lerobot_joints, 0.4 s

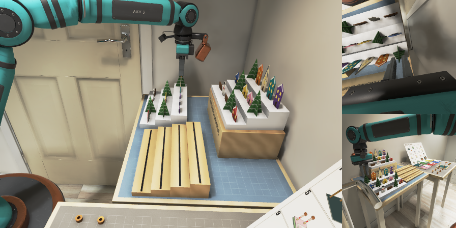R joints -49 22 74 0 83 34, 598 623 129, 0 0 -100, -27 96 0, 16. Camera 837 -243 475, -26 81 -53, 95 32 2
{"j1.pos": -49.2, "j2.pos": 22.4, "j3.pos": 73.9, "j4.pos": 0.2, "j5.pos": 83.4, "j6.pos": 33.6, "grip.pos": 14}

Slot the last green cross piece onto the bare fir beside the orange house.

{"j1.pos": -47.9, "j2.pos": 19.9, "j3.pos": 69.1, "j4.pos": 0.2, "j5.pos": 90.6, "j6.pos": 32.3, "grip.pos": 14}
